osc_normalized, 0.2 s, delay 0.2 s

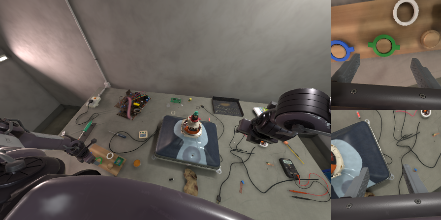R 444 -263 474, 41 -19 -89, -27 -96 8, 58. L 220 573 87, 0 -1 -100, -34 -94 1, 88. Base. Head 15 50. Camera 129 22 913, 62 17 -77, 26 -97 0

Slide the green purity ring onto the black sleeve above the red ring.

[-0.002, 0.000, 0.001, 0.000, 0.000, 0.000, -0.06, 0.018, 0.001, -0.043, 0.000, 0.000, 0.000, -0.60, 0.000, 0.000, 0.000, 0.000, 0.000]
